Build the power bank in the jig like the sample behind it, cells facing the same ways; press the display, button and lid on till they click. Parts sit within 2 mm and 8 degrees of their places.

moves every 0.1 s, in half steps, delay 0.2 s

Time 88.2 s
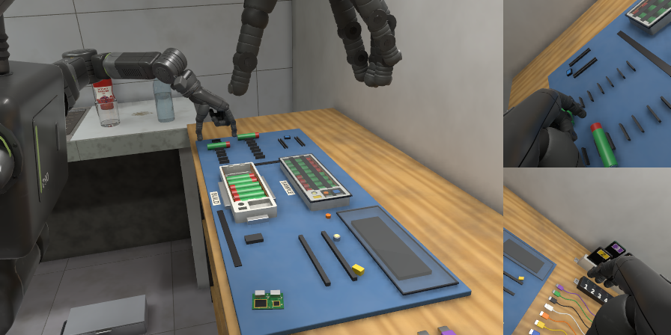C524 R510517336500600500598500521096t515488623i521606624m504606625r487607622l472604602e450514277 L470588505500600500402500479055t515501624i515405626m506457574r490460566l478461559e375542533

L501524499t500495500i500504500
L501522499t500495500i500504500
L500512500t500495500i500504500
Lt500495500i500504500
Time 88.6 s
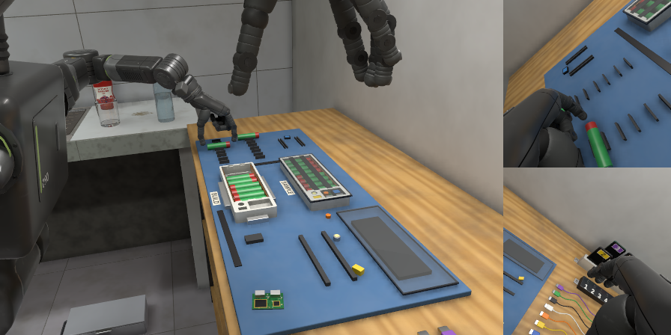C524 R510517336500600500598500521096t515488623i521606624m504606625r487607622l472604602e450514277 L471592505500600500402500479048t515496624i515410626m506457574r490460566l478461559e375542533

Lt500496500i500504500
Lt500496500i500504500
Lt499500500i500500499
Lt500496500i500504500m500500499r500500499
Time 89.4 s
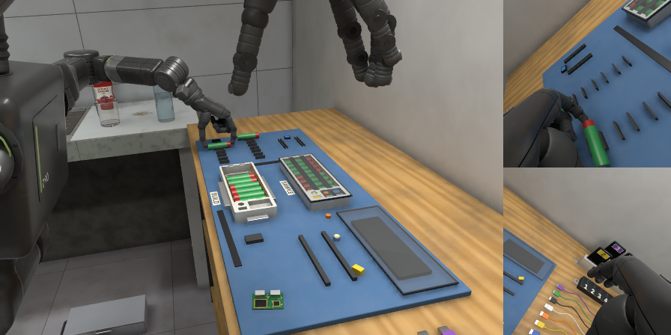C524 R510517336500600500598500521096t515488623i521606624m504606625r487607622l472604602e450514277 L471594505500600500402500479040t515491624i515415625m506456572r490460564l479461558e375542533

Lm500500497l501500498
L499490499m500500497r500500497l500500498
L499476499m500500497l500500498
L504464484
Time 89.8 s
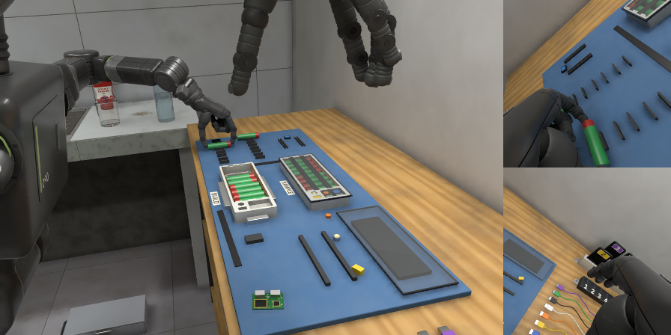C524 R510517336500600500598500521096t515488623i521606624m504606625r487607622l472604602e450514277 L471594505500600500402500479039t515490624i515415625m506456568r490460561l479460555e375542533

L513456457m500500497r500499497l500499498
L523462427
L528478408e588476504
L531492396m500499498r500499499l500499498e607474495
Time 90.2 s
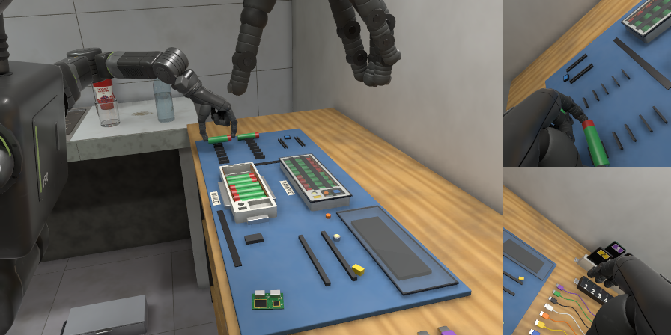C524 R510517336500600500598500521096t515488623i521606624m504606625r487607622l472604602e450514277 L473587500500600500402500479039t515490624i514415625m506456565r490459558l478459553e378541534

L532498395e613470490
L532500392
L532498395r500499499
L531498396
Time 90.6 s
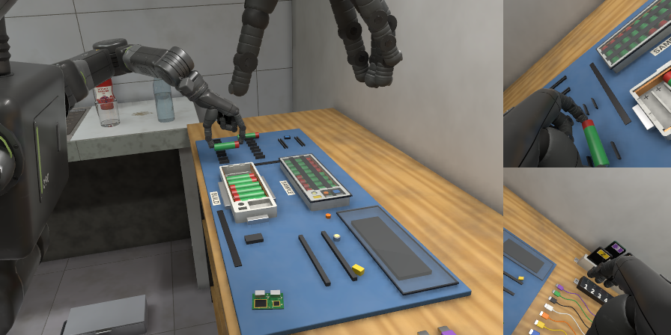C524 R510517336500600500598500521096t515488623i521606624m504606625r487607622l472604602e451514277 L479585479500600500402500479040t515490624i514415625m506455563r490458557l478458551e398536533

L531498399
L523502419e591484452
L515510447
L505510477
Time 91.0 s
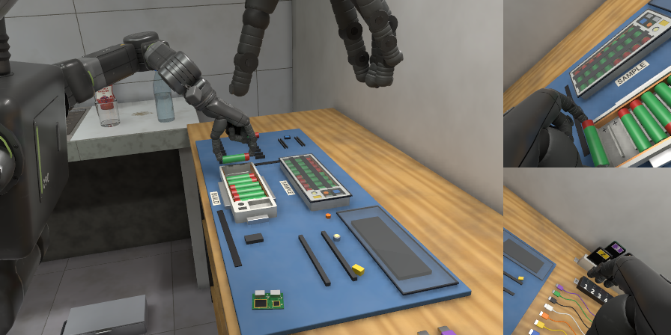C524 R510517335500600500598500521096t515488623i521606624m504606625r487607622l472604602e451514277 L486585458500600500402500479040t515490624i514415625m506455563r490458556l478458551e422532525

L498508493
L497500500
hold
hold
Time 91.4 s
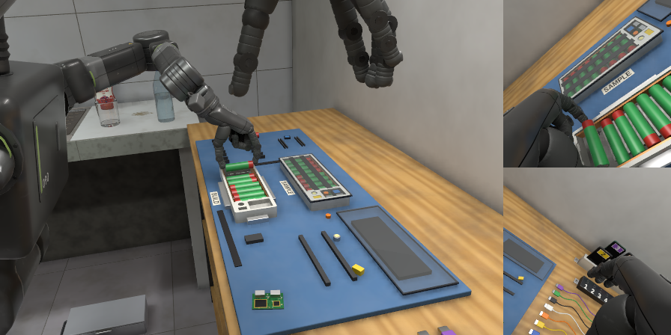C524 R510517335500600500598500521096t515488623i521606624m504606625r487607622l472604602e450514277 L487587453500600500402500479040t515490624i514415625m506455563r490458556l478458550e430531521

hold
hold
L497498503
hold
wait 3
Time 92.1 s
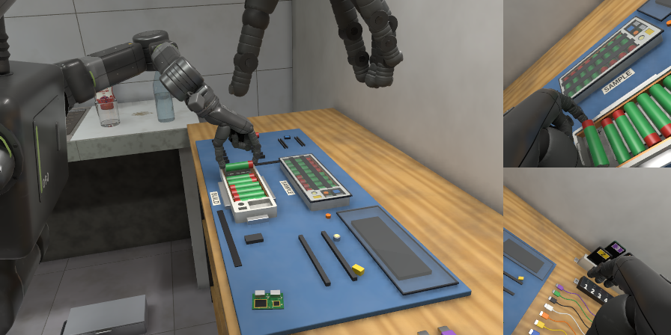C524 R510517335500600500598500521096t515488623i521606624m504606625r487607622l472604602e450514277 L487587453500600500402500479040t515490624i514415625m506455563r490458556l478458550e430532521

L494500500
L494502500
L497506500
L499508501501502499500
L497508500
L497504500500500500500
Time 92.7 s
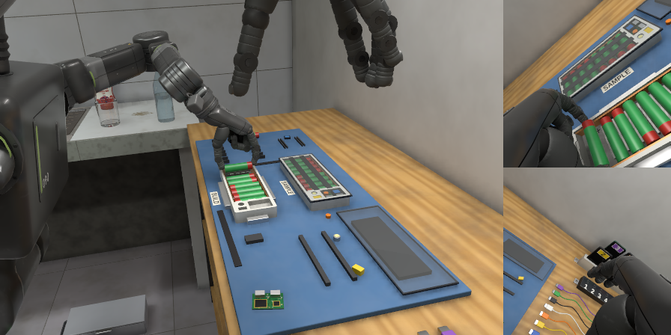C524 R510517335500600500598500521096t515488623i521606624m504606625r487607622l472604602e450514277 L486588453500600500402500479040t515490624i514415625m506455563r490458556l478458550e430532521

hold
hold
hold
L499496501t500493500i501507500
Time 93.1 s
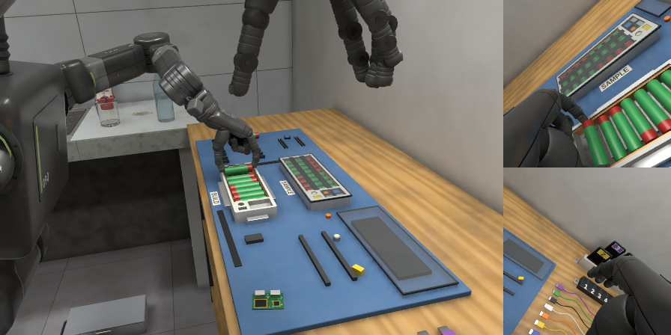C524 R510517335500600500598500521096t515488623i521606624m504606625r487607622l472604602e450514277 L486589453500600500402500479040t515490624i514415625m506455563r490458556l478458550e430533521

Lt500499500i500501500
Lt500501500i500499500
L497496503t500501500i500498500
L497490511t500502500i500498500
L500486525t500503500i500498500
L502486555t500508500i500493500m500501504r500502502l500501501
L503488583t500508500i500493500m500501506r500502506l501502505
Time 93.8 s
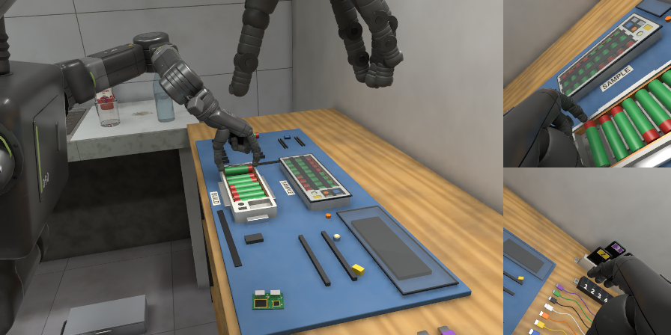C524 R510517335500600500598500521096t515488623i521606624m504606625r487607622l472604602e450514277 L486589454500600500402500479043t515492624i514413625m506455563r490458556l478458550e430533521

L503492600m500500507r500501505l500502504
L505496607m500500506r500500503l501501506e410506536
L505498610m500500505r500500502
L506498609m500500504r500500502l501501504
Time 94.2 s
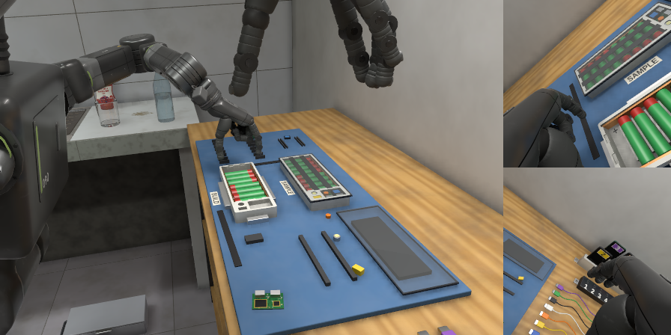C524 R510517335500600500598500521096t515488623i521606624m504606625r487607622l472604602e450514277 L487587468500600500402500479054t515500624i514406625m506456568r490460561l478460554e417534528

L506498609r500500502l500500502
L505498607r500500502
L505498607r500500502l500500501
L505498607r500500502
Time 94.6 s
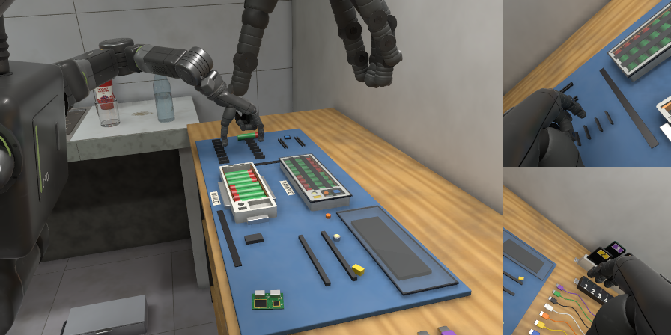C524 R510517335500600500598500521096t515488623i521606624m504606625r487607622l472604602e450514277 L489587491500600500402500479055t515501624i514406625m506456574r490459563l479461559e401536533

L505496605
L505498596
L503504569
L501512537
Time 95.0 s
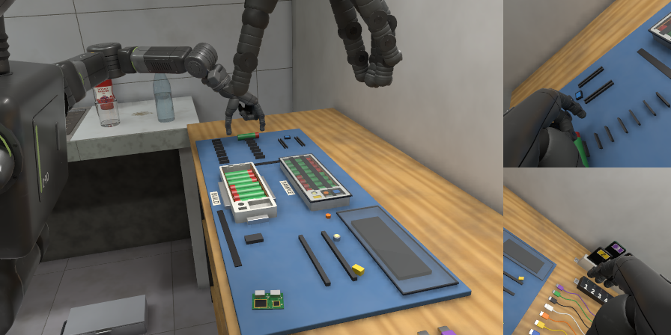C524 R510517336500600500598500521096t515488623i521606624m504606625r487607622l472604602e450514277 L490587512500600500402500479055t515501624i514406625m506456574r490460565l479461560e392539534

L499508513
L499502504
hold
L499498499500498500500
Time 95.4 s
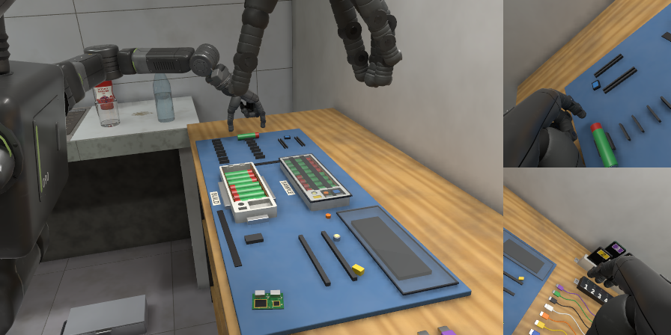C524 R510517336500600500598500521096t515488623i521606624m504606625r487607622l472604602e450514277 L491589522500600500402500479055t515501624i514406625m506456574r490460565l479461560e390540534

hold
hold
hold
hold
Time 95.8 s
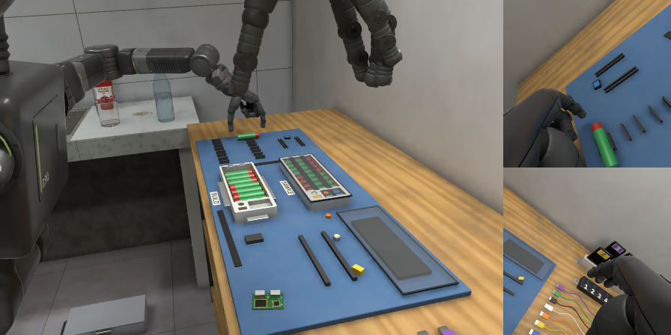C524 R510517336500600500598500521096t515488623i521606624m504606625r487607622l472604602e450514277 L491589522500600500402500478055t515501624i514406625m506456574r490460565l479461560e390540534

hold
L499496496
hold
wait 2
L500508500t500497500i500503500
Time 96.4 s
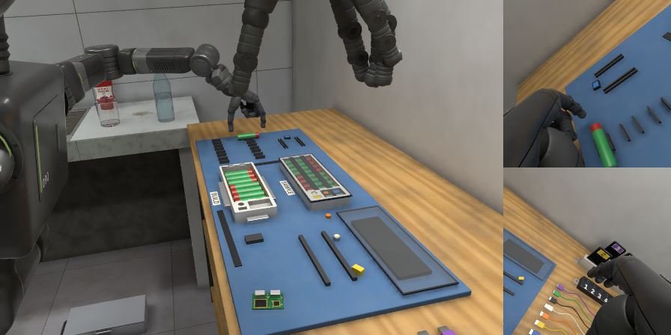C524 R510517336500600500598500521096t515488623i521606624m504606625r487607622l472604602e450514277 L491588522500600500402500478055t515501624i514406625m506456574r490460565l479461560e390540534

L501518499t500495500i500506500
L500524497t500495500
L499522499t500495500i500506500
L499512499t500495500i500506500
Lt500495500i500506500
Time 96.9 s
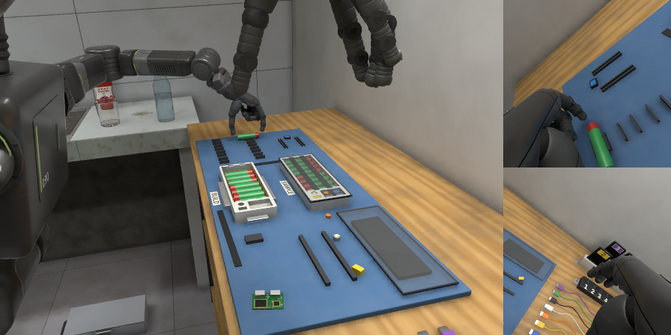C524 R510517336500600500598500521096t515488623i521606624m504606625r487607622l472604602e450514277 L491592522500600500402500478048t515497624i514411625m506456574r490460565l479461560e391540534

Lt500496500i500506500
Lt501498500i501503500
Lt500494500i501507500m500500498r500500499l500500499
Lt500489500i501511500m500500497r500500497l501500497
Lt500488500m500500497
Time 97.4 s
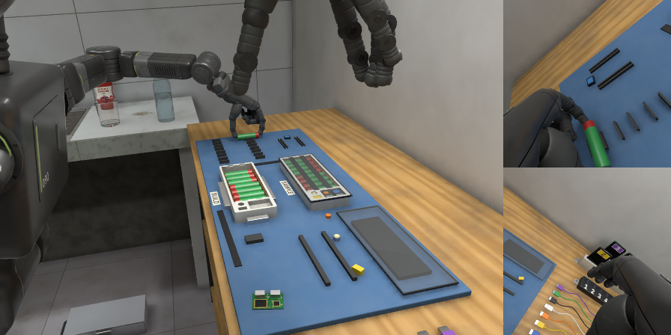C524 R510517336500600500598500521096t515488623i521606624m504606625r487607622l472604602e450514277 L492594522500600500402500478042t515493624i514416625m506456574r490460565l479461560e391540534

Lt501487499i501512499m500500497r500500497l501499497
Lm500500497r500500497l501500497
Lm500500497l500500498
Lm500500497r500500497l500500498
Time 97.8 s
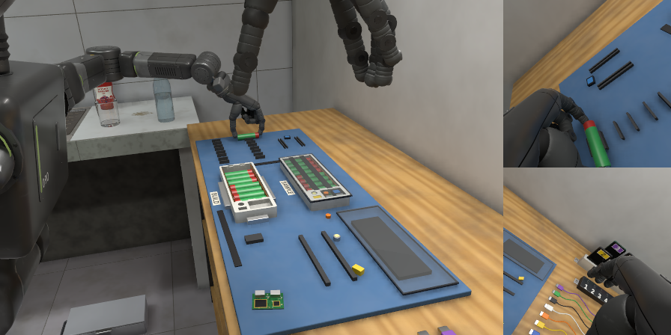C524 R510517336500600500598500521096t515488623i521606624m504606625r487607622l472604602e450514277 L491594522500600500402500478040t515492624i515417626m506456571r490460562l479461557e391540534

L497490500
L499478499m500500497r499499497l500499498
L497462483
L496454458m500500497l500499498e508484500
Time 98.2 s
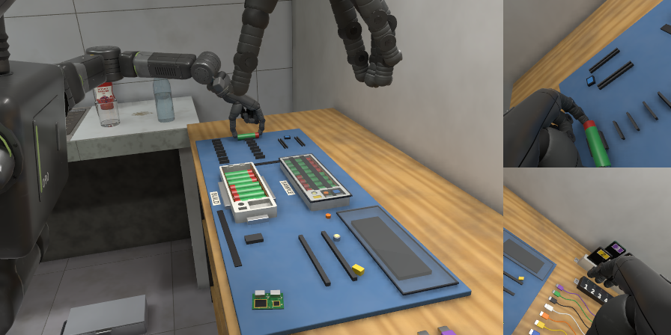C524 R510517336500600500598500521096t515488623i521606624m504606625r487607622l472604602e450514277 L491593522500600500402500478040t515492624i515417625m506456567r491460559l479460554e391540534

L493460429
L491476405501502501500m500499498r500499499l500499499
L488492394
L488498391
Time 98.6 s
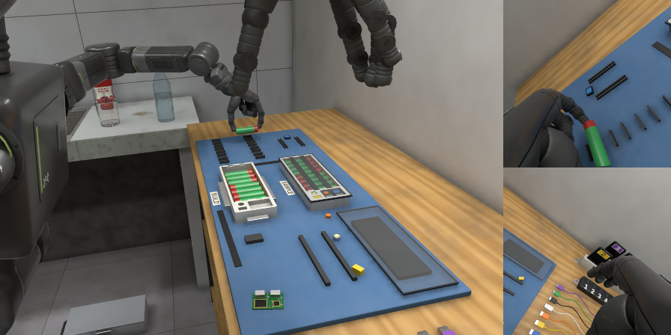C524 R510517336500600500598500521096t515488623i521606624m504606625r487607622l472604602e451514277 L491586514500600500402500478040t515492624i515417625m506456564r490459557l478459552e392538534

L490498393r500498499e548488494
L490498393e558482489
L488498394e565482485
L488498394e572484480
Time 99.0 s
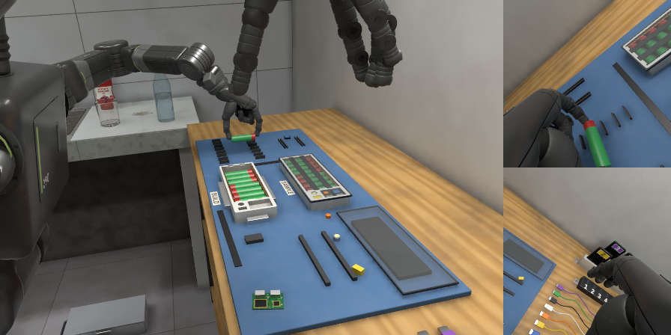C524 R510517336500600500598500521096t515488623i521606624m504606625r487607622l472604602e451514277 L489585493500600501402500479041t515492624i515417625m506455563r490458556l478458551e400537533

L490498393e580486475
L490498398e583486469
L492502420e570486468
L493510449
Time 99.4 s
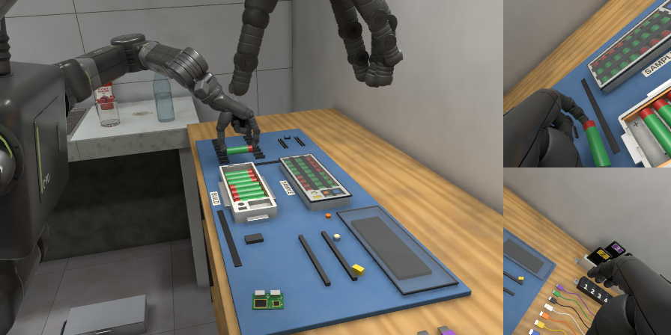C524 R510517336500600500598500521096t515488623i521606624m504606625r487607622l472604602e451514277 L487585471500600501402500479041t515492624i515417625m506455563r490457556l478458551e414533529

L494510475
L494508492
L499500499499502499500
hold
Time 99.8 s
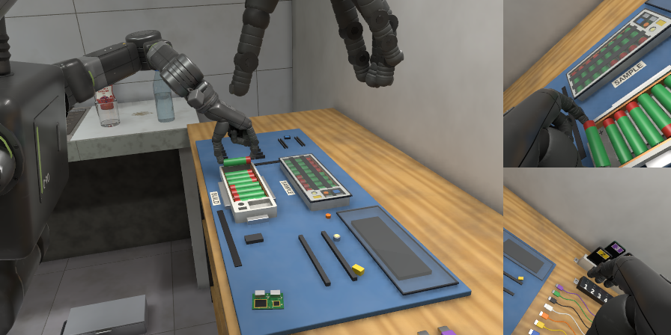C524 R510517335500600500598500521096t515488623i521606624m504606625r487607622l472604602e450514277 L486587459499600501402500479041t515492624i515417625m506455563r490457556l478458551e425532524

hold
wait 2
L497498503
L499498504
hold
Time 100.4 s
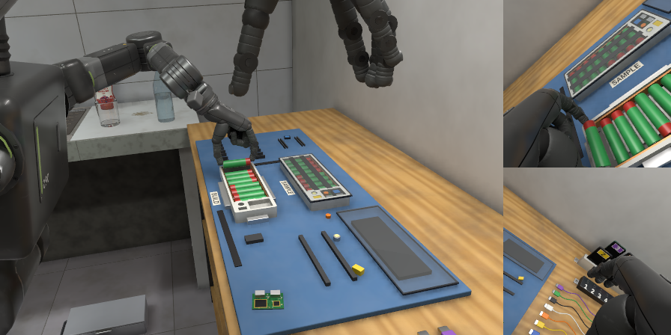C524 R510517335500600500598500521096t515488623i521606624m504606625r487607622l472604602e450514277 L486587459500600500402500480041t515492624i515417625m506455563r490457556l478458551e425532524

hold
hold
L496498501500498500500
L496498501501496499500
L496500501
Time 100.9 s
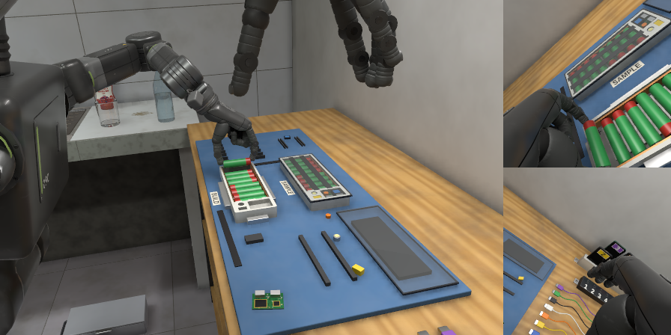C524 R510517335500600500598500521096t515488623i521606624m504606625r487607622l472604602e451514277 L486587459500600500402500480041t515492624i515417625m506455563r490457556l478458551e424532524

L497504500
L499508501
L499508501
hold
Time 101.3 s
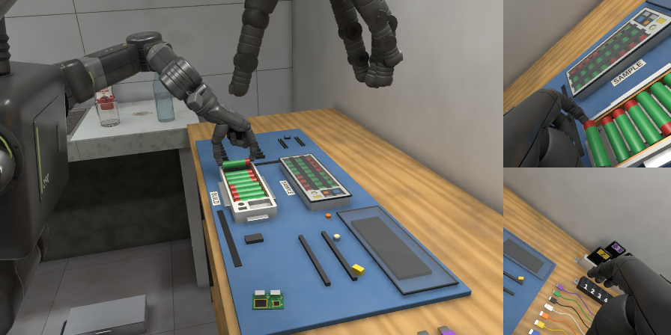C524 R510517335500600500598500521096t515488623i521606624m504606625r487607622l472604602e451514277 L486588459500600501402500478041t515492624i515417625m506455563r490457556l478458551e425532524

L497500500
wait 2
Lt501490500i501509499
L500496500t500496500i500504500
Lt500501500i500499500
Lt500501500i500499500
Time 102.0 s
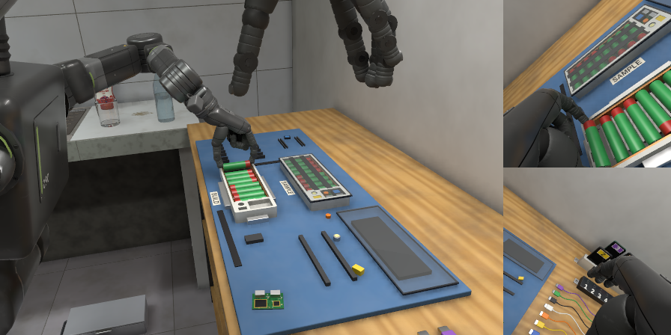C524 R510517335500600500598500521096t515488623i521606624m504606625r487607622l472604602e451514277 L486589459500600501402500478041t515492624i515417625m506455563r490457556l478458551e425533524

L497490500t500502500i500498500
L497486500t500502500i500498500
L497488500t500505500i500494500m500500501r500501501l500500501
Li500494500m500501505r500502504
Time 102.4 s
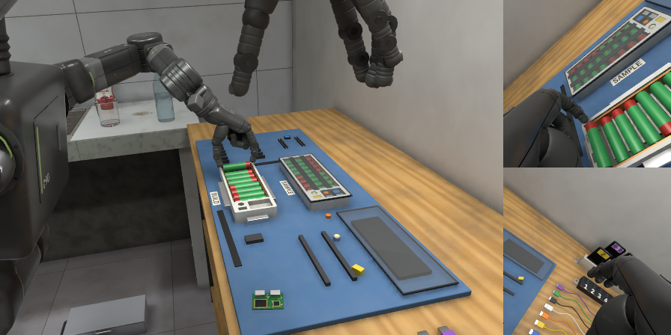C524 R510517335500600500598500521096t515488623i521606624m504606625r487607622l472604602e451514277 L486588459500600501402500478044t515494624i515415625m506455563r490457556l478458551e425533524

Lt500503500i500495500m500501506r500501503l501503503
L499498501m500500506r500502506l500501503
Lm500500506r500501504l501501506
Li500499500r500500502
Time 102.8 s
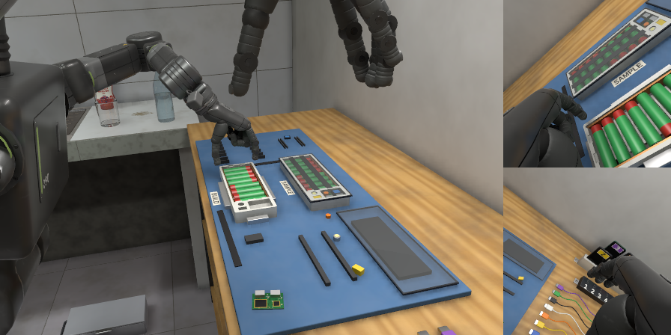C524 R510517335500600500598500521096t515488623i521606624m504606625r487607622l472604602e451514277 L486587459500600501402501478051t515499624i515409625m506456568r490458559l478460554e425532524

Lt500503500i500496500r500500501l501501502
Lt500508500i500491500m500500501r500500501l500500501
Lt500512499i501488498m500500501r500500502
Lt500510499m500500502r500500502l500500501
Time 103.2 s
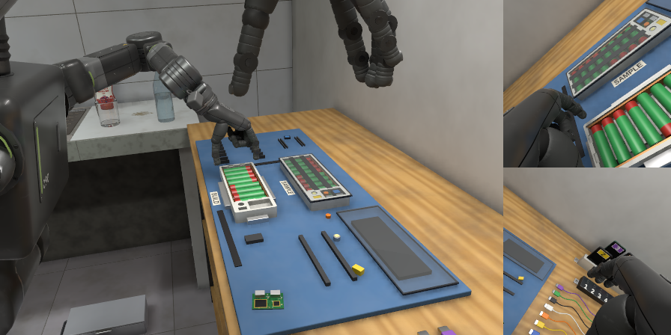C524 R510517335500600500598500521096t515488623i521606624m504606625r487607622l472604602e451514277 L486587459500600501402501478055t515500624i515405625m506456573r490459563l479461558e425532524

Li500496499m500500501r500500502
hold
Lr500500501
hold
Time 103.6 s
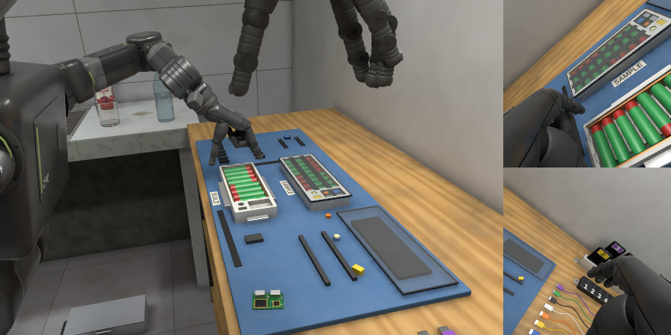C524 R510517335500600500598500521096t515488623i521606624m504606625r487607622l472604602e451514277 L486587459500600501402501478071t515512623i515396624m506456574r490459565l478461559e425532524

L499498501500496500500t500495501i500505501
L501498504500492500500t500490501i500511502
L507498507500484500500t500487501i500515500
L510498510500476500500t500489498i500514494
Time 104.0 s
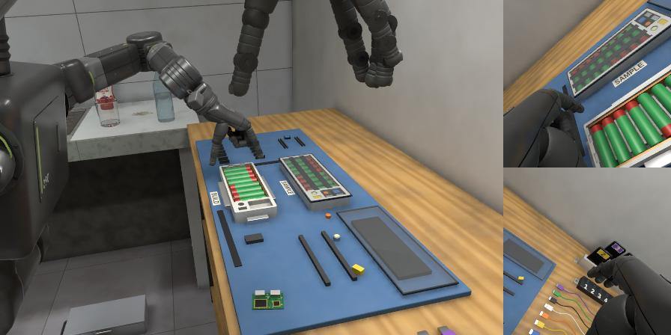C524 R510517335500600500598500521096t515488623i521606624m504606625r487607622l472604602e451514277 L486587459500600501403500477067t515509624i515398625m506456574r490459566l479461559e425532524

L512500511500472500500t500489493i500512488
L513500513500468500500t500488485i501511484
L514498514500466500500t500489485i501510489e528490480
L514498514500464500500t501490489i502510494
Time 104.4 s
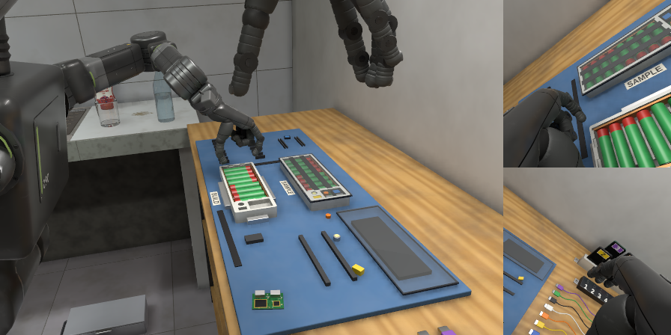C524 R510517335500600500598500521096t515488623i521606624m504606625r487607622l472604602e451514277 L488587461500600501408500461041t516493620i515417616m506456574r490459566l479461559e428532522

L514498514501462499500t501488495i501510499
L516500512501464499500i500505499
L516498515500464500500t501491499i500505500
L516498515500464500500t500500499i500503499
